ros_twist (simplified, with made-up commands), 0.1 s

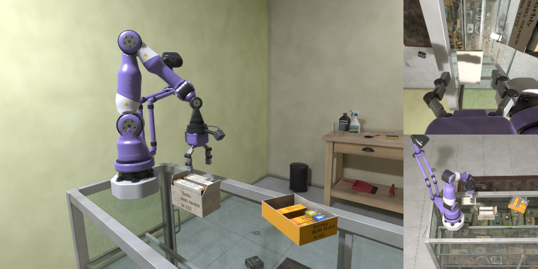R 190 68 1154, 2 -1 -100, -50 -87 0, 80. Camera 342 -624 1380, -20 97 -16, 98 19 -4

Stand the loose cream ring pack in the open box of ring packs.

twist: {linear: {x: -0.037, y: 0.026, z: -0.044}, angular: {x: -0.04, y: 0.07, z: -0.15}}
gripper: {position: 0.080}
